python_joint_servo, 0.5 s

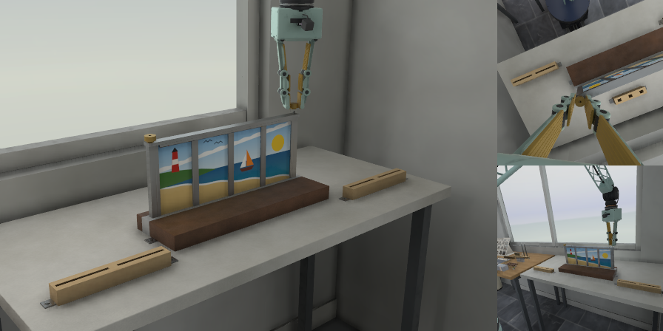R joints 14 46 84 0 50 -164, 887 -217 258, 0 0 -100, 50 86 0, 25. Torso joints 219. Base. Camera -198 885 567, 72 -62 -31, -65 -76 1
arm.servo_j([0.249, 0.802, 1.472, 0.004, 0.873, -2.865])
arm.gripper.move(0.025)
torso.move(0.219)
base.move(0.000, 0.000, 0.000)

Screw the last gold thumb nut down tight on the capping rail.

arm.servo_j([0.251, 0.801, 1.481, 0.005, 0.859, -2.866])
arm.gripper.move(0.000)
